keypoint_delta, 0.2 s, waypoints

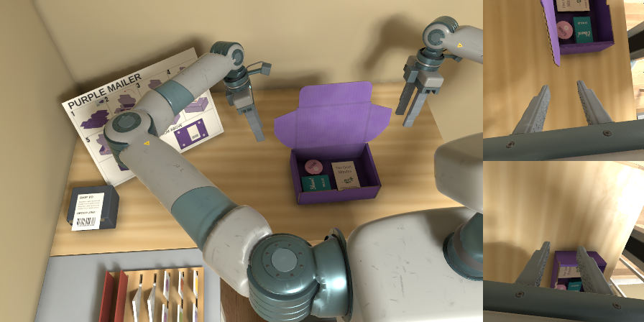R 452 916 765, -12 96 -25, 8 -24 -97, 49. L 22 923 729, 31 93 -20, 8 -24 -97, 50. Base. Camera 1081, -3 83 56, 100 3 0

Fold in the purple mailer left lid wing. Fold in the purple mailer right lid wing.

R463501497500498496499500504 L537500504500502504500499495 B500500500
